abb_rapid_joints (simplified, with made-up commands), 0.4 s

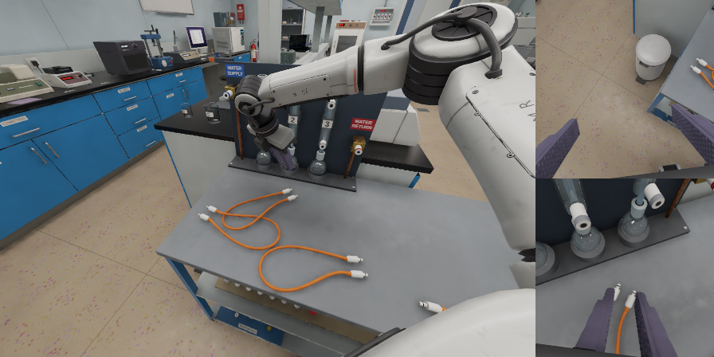R joints 118 22 -126 79 -85 86 -61, 577 -266 165, 17 -45 -87, -94 -35 1, 28. L joints 152 64 -111 114 -71 95 -132, 417 300 362, 42 0 -91, 0 -100 0, 128. Torso joints 280. Base. Head -22 39. Camera 149 -32 500, 72 -29 -64, -37 -93 0
T_ROB_R: MoveAbsJ [117.6,21.7,-125.9,79.5,-85.1,86.2,-61.1], v10, fine, tool0;
T_ROB_R: g_MoveTo 28.5;
T_ROB_L: MoveAbsJ [152.0,63.8,-111.1,114.3,-70.6,94.9,-131.8], v10, fine, tool0;
T_ROB_L: g_MoveTo 128.0;
Set_torso [280.5];
Set_base [0.0,0.0,0.0];
Set_head [-21.8,39.5];

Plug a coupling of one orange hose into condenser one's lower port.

T_ROB_R: MoveAbsJ [101.0,12.5,-125.6,59.0,-91.6,89.4,-52.4], v300, fine, tool0;
T_ROB_L: MoveAbsJ [152.0,63.7,-111.2,114.3,-70.6,94.9,-131.7], v10, fine, tool0;
Set_torso [281.6];
Set_base [-0.3,0.1,0.0];
